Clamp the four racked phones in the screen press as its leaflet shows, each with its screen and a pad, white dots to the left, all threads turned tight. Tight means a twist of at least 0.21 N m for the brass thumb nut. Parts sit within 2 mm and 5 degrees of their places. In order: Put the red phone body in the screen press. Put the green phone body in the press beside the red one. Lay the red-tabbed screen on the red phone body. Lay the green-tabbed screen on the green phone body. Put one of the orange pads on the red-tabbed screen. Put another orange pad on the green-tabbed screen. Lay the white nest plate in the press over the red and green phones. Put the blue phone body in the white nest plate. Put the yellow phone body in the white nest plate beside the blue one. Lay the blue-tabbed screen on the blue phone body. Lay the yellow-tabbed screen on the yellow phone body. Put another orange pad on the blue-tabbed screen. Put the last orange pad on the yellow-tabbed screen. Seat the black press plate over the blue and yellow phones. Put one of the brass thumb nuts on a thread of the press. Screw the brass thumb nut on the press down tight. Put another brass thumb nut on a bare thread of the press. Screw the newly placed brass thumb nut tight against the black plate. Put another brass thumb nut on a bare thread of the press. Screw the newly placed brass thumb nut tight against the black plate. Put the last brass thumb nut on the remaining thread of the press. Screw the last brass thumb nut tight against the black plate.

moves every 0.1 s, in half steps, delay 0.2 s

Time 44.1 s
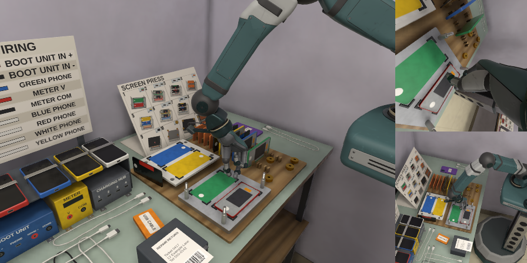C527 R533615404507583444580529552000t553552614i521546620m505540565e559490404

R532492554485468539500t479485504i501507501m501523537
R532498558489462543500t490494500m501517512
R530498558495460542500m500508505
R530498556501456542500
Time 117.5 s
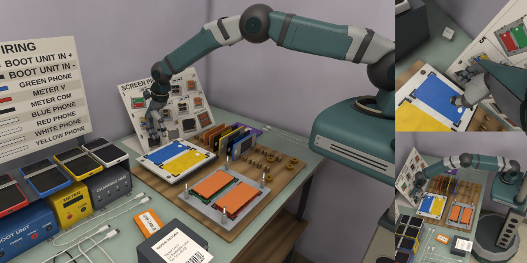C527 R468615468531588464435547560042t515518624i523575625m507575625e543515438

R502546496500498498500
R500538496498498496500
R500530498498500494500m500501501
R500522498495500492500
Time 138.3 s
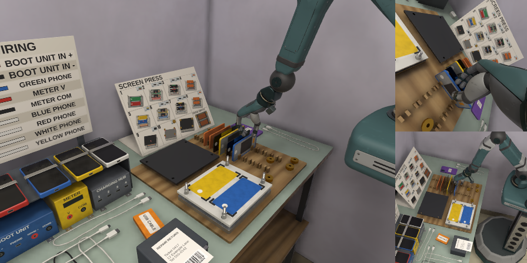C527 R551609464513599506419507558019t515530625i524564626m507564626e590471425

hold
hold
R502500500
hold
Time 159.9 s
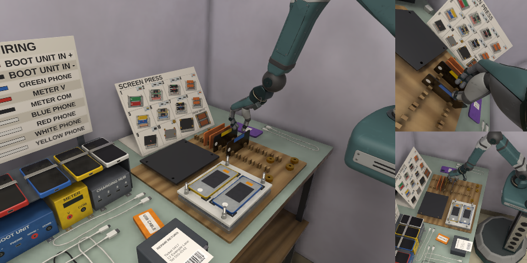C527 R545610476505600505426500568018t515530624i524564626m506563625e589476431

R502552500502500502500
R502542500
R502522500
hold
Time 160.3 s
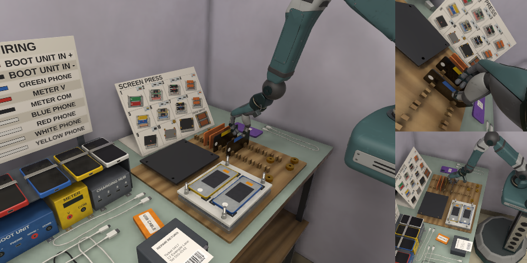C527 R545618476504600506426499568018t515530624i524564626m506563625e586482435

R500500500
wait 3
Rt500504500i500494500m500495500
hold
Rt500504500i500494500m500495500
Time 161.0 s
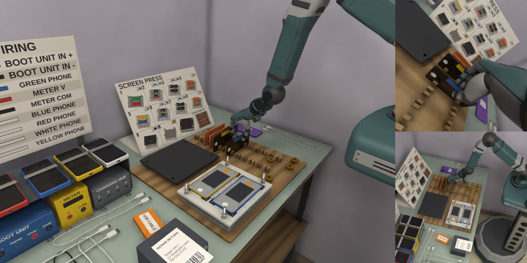C527 R545621476504600506426499568018t515530624i524564626m506563625e585485436

Rt500504500i500494499m500495500
Rt500504500i500494499m500495500
Rt500504500i500494500m500495500
Rt500504500m500495500
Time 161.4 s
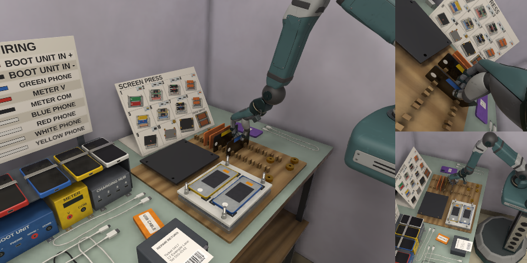C527 R545621476504600506426499568007t516535624i524557626m506557625e585485436

Rt499500500i500499500m500499500
R500500500t500504499i499498499m500499499
Rt501508497i499497498m500498498
Rt501511496i499496497m499496497
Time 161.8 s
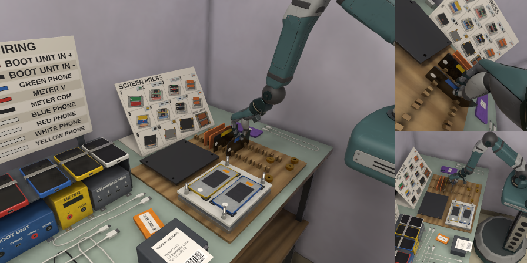C527 R545621476504600506426499568000t515537625i524553626m507553626e585484436

Rt501509497
R500486500t501509497i498494498m499495498
R500464500
R497436492498500498500
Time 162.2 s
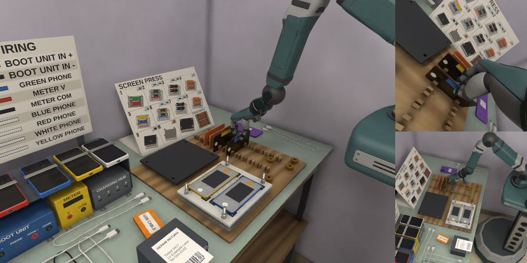C527 R545621476504600506426499568000t516539624i524553625m506553625e585485436

R494416478492500497500i499494498
R489418455483500493500
R479442425475500490500
R471466402469500484500
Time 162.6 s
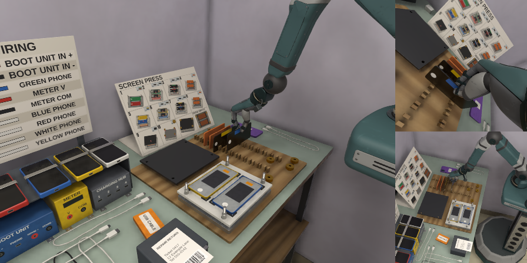C527 R545609474505600504426501568000t515539624i523552625m506552625e589475430

R468482390467500480500
R466490386468498478500
R466492384470498476500
R464494382472498472500
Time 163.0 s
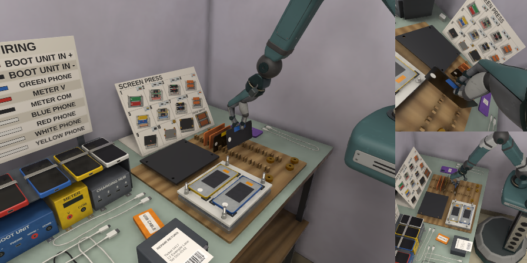C527 R541600456515598485427521565000t515539624i524552625m506552625e591467419

R464494382474498470500
R464496382478498469500
R464496382482498467500
R469512392486496469500
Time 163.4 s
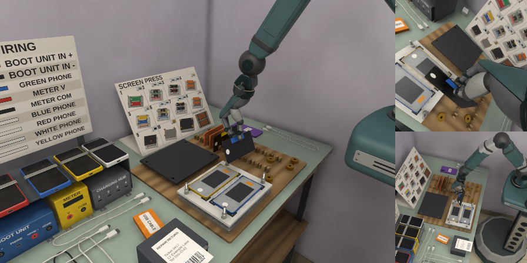C527 R535599432533589467433546557000t515539624i524552625m506552625e585467410

R474534410490496473500
R482556437495498480500
R492566468497498488500
R499554490
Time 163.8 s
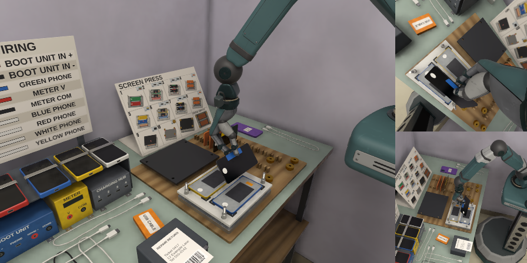C527 R529600410551576460443565550000t515539624i524552625m506552625e574473403

R502526500
hold
hold
R500500500
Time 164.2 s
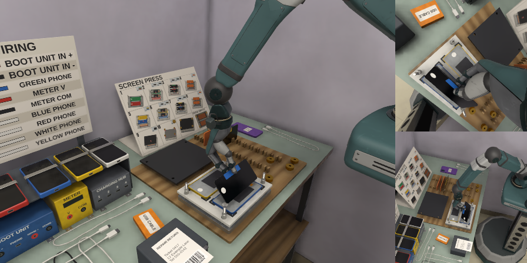C527 R528611405556572459447569549000t515539624i524552625m506552625e567481402

R504506498500500502500
R511518491500500504500
R515522489
R513520489500502502500
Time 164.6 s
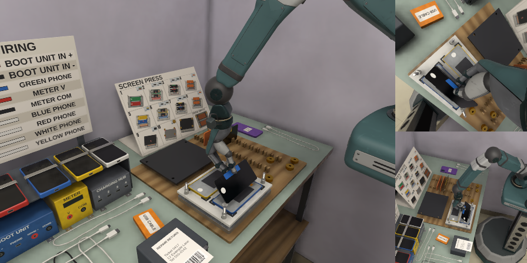C527 R529611405555573459446568549000t515539624i524552625m506552625e567480402

R509512491
R510506493500500500500
R506500496
hold
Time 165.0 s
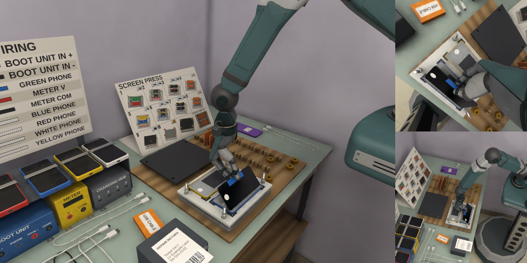C527 R531615403554574459445567550000t515539624i524552625m506552625e566481401

hold
hold
Rt500505499i499497499m500498499
Rt500499500i500499500m500499500
Rt500498500i500502500m500502500
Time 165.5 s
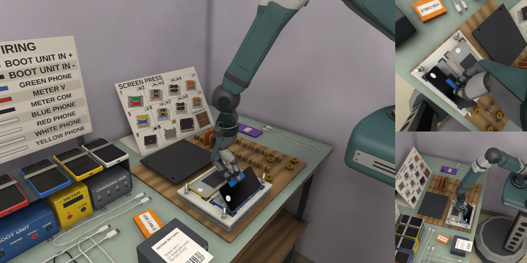C527 R532615402554574459445567550000t515539624i524552625m506552625e566481401

Rt500496500i500505500m500504500
Rt500490500i500512500m500512500
Rt500488500i500513500m500514500
Rt500492500i500511500
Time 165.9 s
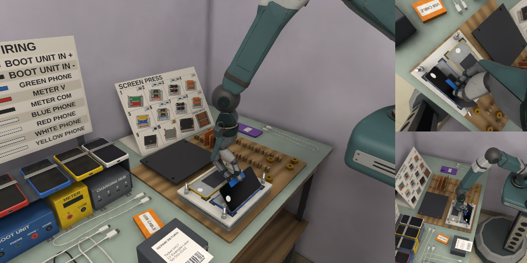C527 R532615402554574459445567550003t515536624i524554625m506554625e566481401

Ri500505500
hold
hold
R500502500500502504500m501500500
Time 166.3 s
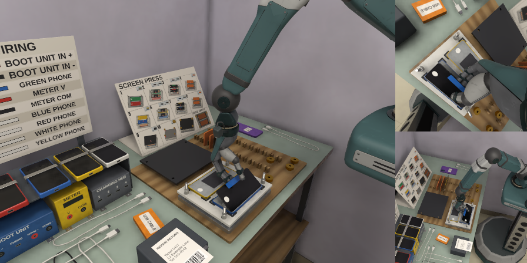C527 R532615402554574459445567550027t515526624i524568625m506568625e566481401

R500506502503504510500
R500510502505506516500
R500510504505506518500
R500510504505506518500
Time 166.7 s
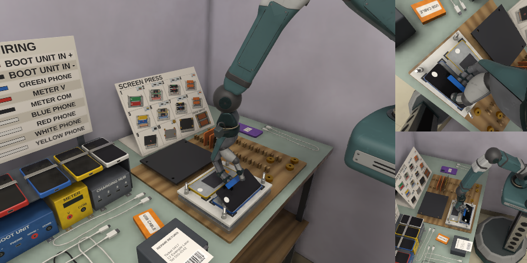C527 R532616402551576459444565551028t515525624i524568626m507568625e567481401

R500512504505506518500
R498512504505506518500
R498512504503506518500
R496510506503506514500
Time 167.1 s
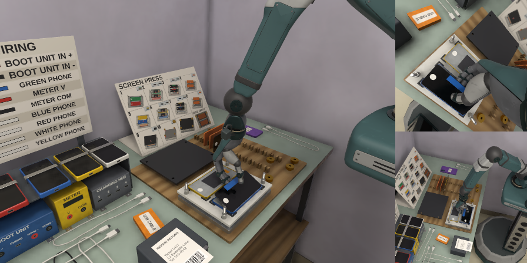C527 R531618403539583460439556556028t515525624i524568626m507568625e568479401

R493506511503504508500
R489494513500504504500
R489476511
R494458506
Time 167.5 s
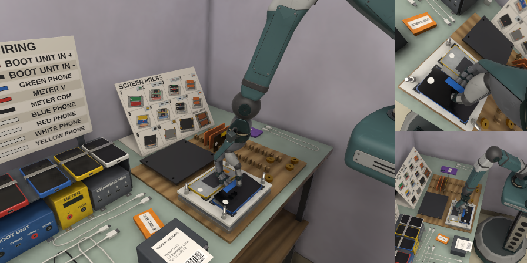C527 R530620405529587461436549559028t515525624i524568626m507568625e568479402

R500442500
R502448498
R502472498
hold
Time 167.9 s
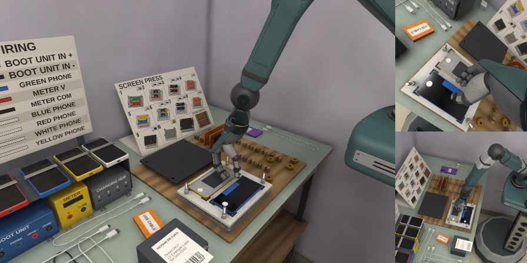C527 R528613406528587460436548560028t515525624i524568626m507568625e572474401

R500500500
hold
R502500524502500504500t500505500i500495500m500495500
R505500566507502510500
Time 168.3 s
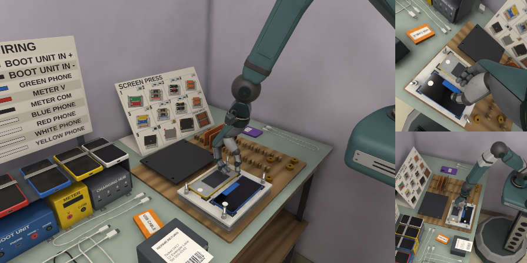C527 R528609406528587460436548560028t515525624i524568626m507568625e575472400

R509500606511502515500t500505500i500495500m500495500
R513498631515502517500t500503499m500499499
R514500641519502517500t501510497i499495498m499496498
R514500647521500517500t500502500i500498500m500499500
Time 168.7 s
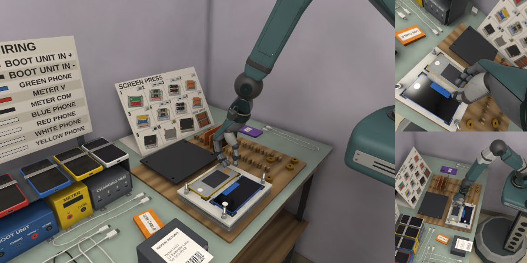C527 R529609418523590464434542562018t515530624i524563626m507564625e577472406

R514500647525500516500t500505499i499496499m500497500
R514500649527498514500t500508498i499495499m500495499
R516500649529496512500t499496501i500502500m500501501
R514500647531494508500
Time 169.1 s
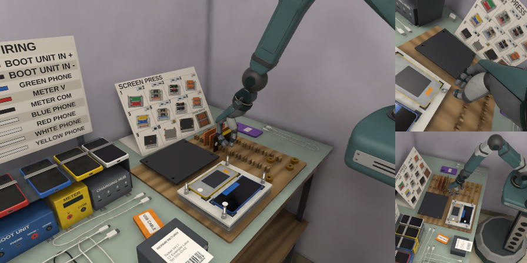C527 R530609447512597477431524568010t516535623i524560625m507561624e581474419

R513502633528494506500
R512502611524496504500t500497501
R509500576518498503500
R507498538
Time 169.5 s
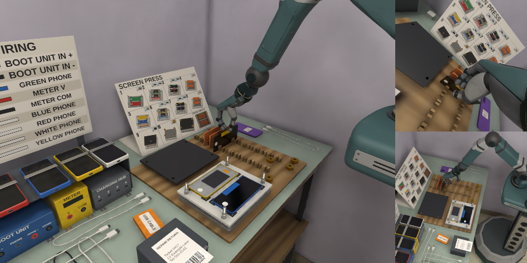C527 R532610476506600496427507568014t515533624i523561625m507562625e584479430

R505500512
hold
hold
R500524502502500502500
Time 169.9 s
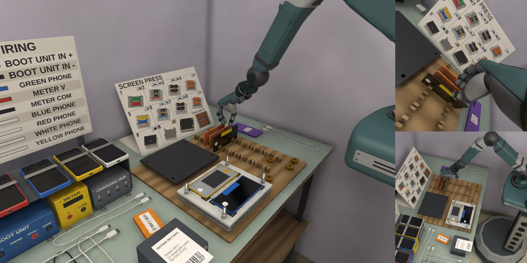C527 R533610486505600504427501568015t515532624i524561625m507562625e586481434

R502548502504500502500
R502554502
R500542500
R500522498
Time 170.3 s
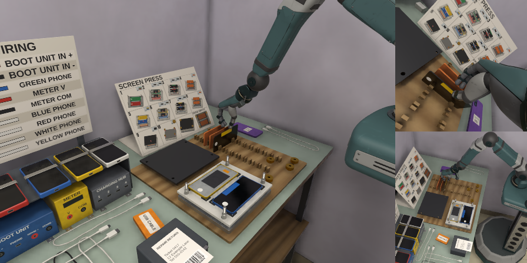C527 R534614487504600505426499568015t515532625i524561625m507562625e584485436

hold
hold
R500500500500500500500
hold
Rt500506500i500496500m500495500
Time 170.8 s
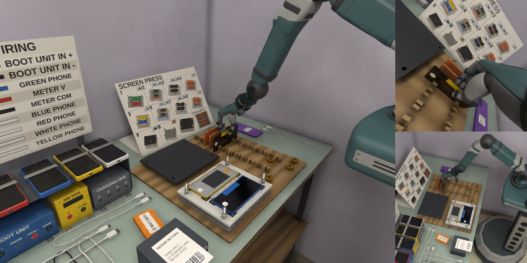C527 R534620487504600506426499568015t515532625i524561625m507562625e582489438

hold
Rt500506500i500496500m500495500
Rt500505500i500496500m500494500
Rt500505500i500496500m500495500
Rt500505500i500496501m500495500
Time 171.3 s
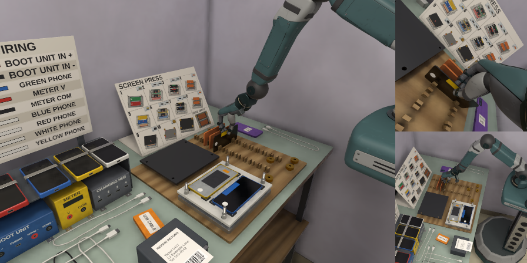C527 R534620487504600506426499568004t515538625i524557625m507557626e582489438

R500486500t500501499i500496500m500499499
R500466500t500505498i500499499m500497498
R498440494498500500500t501509497i499498498m499496498
R495418482494500496500t501513496i499497498m499494498
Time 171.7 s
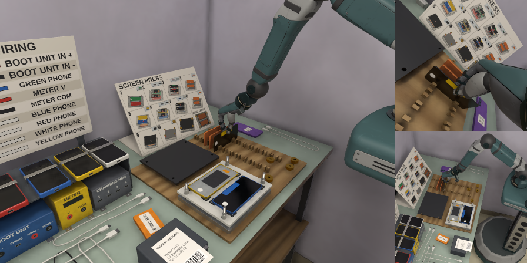C527 R534618487503600506426499568000t515539625i524554626m507554626e583488438

R485418461485498493500i499496498m499494497
R473440432477498488500i499495498
R464464410469498482500
R459482399466498478500
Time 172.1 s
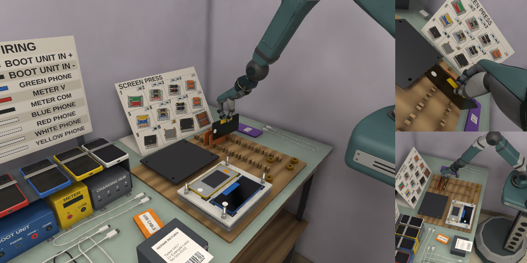C527 R532603481507600499426505567000t515541625i524555625m506553626e587477431

R457490393468498476500
R456494391470498474500
R454494391472500472500
R452494389474500470500
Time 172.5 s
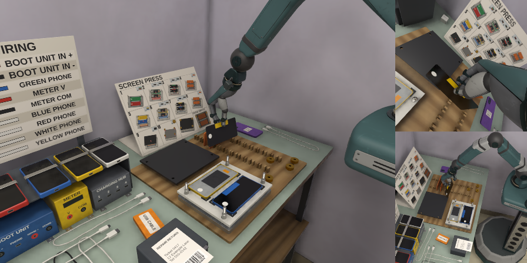C527 R524599460522595478428531562000t515541625i524555625m506553626e584474422

R454496389478498469500
R456500389480496467500
R461514400484498469500
R468536420488498473500
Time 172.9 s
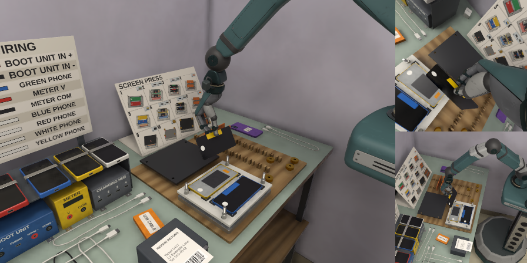C527 R516598437541583463436555554000t515541625i524555625m506553626e575477415

R478554445493498480500
R488564473
R497552490
R502526500500500500500
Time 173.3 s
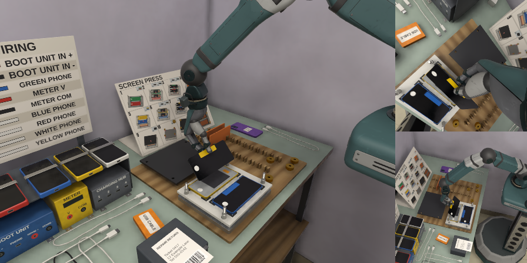C527 R511605421555572458446569549000t515541625i524555625m506553626e564488409

hold
hold
hold
R511506491503494508500
R523510482505490516500
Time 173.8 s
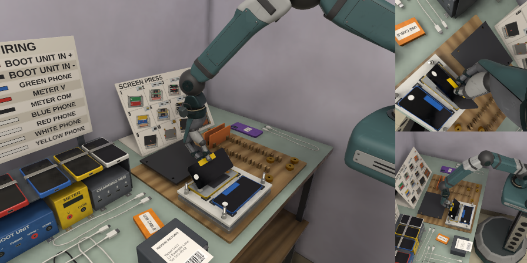C527 R511610421555572458447569548000t515541625i524555625m506553626e561492410

R525512482505492514500
R517512489502496506500
R510510493
R508504493
